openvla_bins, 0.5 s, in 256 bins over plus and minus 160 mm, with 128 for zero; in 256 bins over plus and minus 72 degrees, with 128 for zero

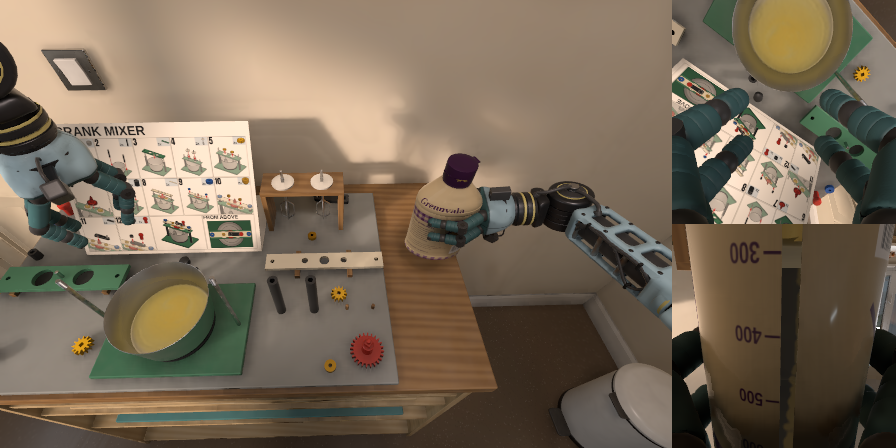R 184 -20 597, -98 4 21, -10 78 -62, 61, tips 18 -37 130, 19 40 131, -19 37 131, -19 -36 131. L -331 -5 444, 0 64 77, -76 49 -41, 45, tips 18 31 131, 19 -30 131, -19 -30 131, -19 30 131. Base. Head 0 50. Camera 1499, 0 -64 -77

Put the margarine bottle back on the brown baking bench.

126 128 127 128 128 128 105 128 128 128 128 128 128 128 128 128 128 128 128 126 129 128 128 128 128 104 128 128 128 128 128 128 128 128 128 128 128 128 132 113 130 128 128
